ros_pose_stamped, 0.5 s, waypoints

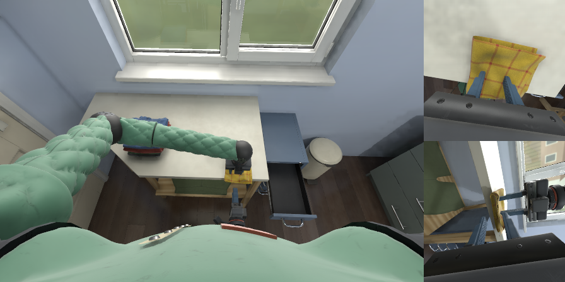R 378 -108 787, 98 -3 -18, 17 -1 98, 35. L 481 -119 796, 0 0 -100, -6 -100 0, 40. Base. Head 0 57. Camera 126 -2 1638, 54 0 -84, 0 -100 0
right_pose: {position: {x: 0.3784, y: -0.1081, z: 0.7875}, orientation: {x: 0.552, y: 0.532, z: 0.448, w: 0.461}}
right_gripper: {position: 0.0349}
left_pose: {position: {x: 0.4808, y: -0.1193, z: 0.7958}, orientation: {x: -0.999, y: 0.032, z: -0.002, w: 0.000}}
left_gripper: {position: 0.0400}
base: {forward: 0.0000, left: 0.0000, turn_left: 0.000}
head: {pan: -0.002, tilt: 1.001}

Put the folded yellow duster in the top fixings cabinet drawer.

right_pose: {position: {x: 0.3794, y: -0.1079, z: 0.7872}, orientation: {x: 0.552, y: 0.532, z: 0.448, w: 0.461}}
right_gripper: {position: 0.0399}
left_pose: {position: {x: 0.4760, y: -0.1183, z: 0.7944}, orientation: {x: -0.999, y: 0.032, z: -0.002, w: 0.000}}
base: {forward: -0.0001, left: -0.0001, turn_left: 0.000}
head: {pan: 0.000, tilt: 1.000}
